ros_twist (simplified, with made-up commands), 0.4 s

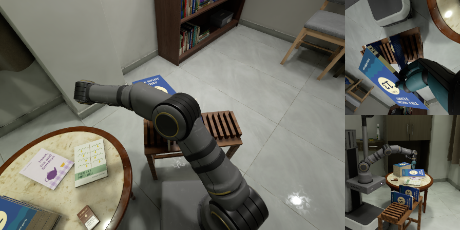R 460 240 752, 51 -86 -7, -3 6 -100, 6, tips 12 30 104, 19 48 105, 6 48 105. Base. Camera 14 156 1231, 60 -3 -80, -5 -100 0

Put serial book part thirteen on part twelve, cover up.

twist: {linear: {x: 0.003, y: -0.003, z: 0.001}, angular: {x: -0.01, y: 0.01, z: 0.00}}
gripper: {position: 0.000}
thumb: {thumb_x: 0.000, thumb_y: 0.000, thumb_z: 0.000}
index: {index_x: 0.000, index_y: 0.000, index_z: 0.000}
middle: {middle_x: 0.000, middle_y: 0.000, middle_z: 0.000}
cmd_vel: {linear: {x: -0.026, y: 0.079}, angular: {z: 0.191}}
